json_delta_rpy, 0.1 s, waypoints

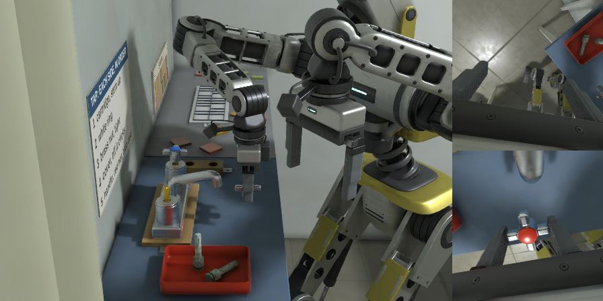R 347 -64 82, 0 0 -100, -58 -82 0, 57. L 477 292 317, 0 0 -100, 0 -100 0, 110. Base. Camera 1023 858 728, -50 -75 -43, -83 56 0

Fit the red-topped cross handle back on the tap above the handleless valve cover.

{"right": {"position": {"x": 24.3, "y": -6.2, "z": 70.8}, "rotation": {"roll": -0.2, "pitch": 0.1, "yaw": -0.1}, "grip": 0.43}, "left": {"position": {"x": -0.6, "y": -0.3, "z": -0.2}}, "base": {"forward": -0.1, "left": 0.0, "turn_left": 0.0}}
